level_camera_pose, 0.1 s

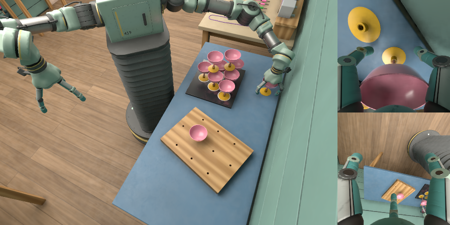R -447 567 457, 0 100 0, 67 0 75, 142, tips 0 -82 147, 71 41 147, -71 41 147. L 496 928 724, 0 100 0, 77 0 -64, 99, tips 0 58 147, 50 -29 146, -49 -28 146. Base. Camera 952, -6 84 54, 100 8 0
R388642364500600500567500575142t500500500i500500500m500500500 L624732431500600500577500436099t500500500i500500500m500500500 B500500500

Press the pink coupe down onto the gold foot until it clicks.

R389641364500600500567500575142 L624720431500600500577500436080t500491500i491505500m509505500
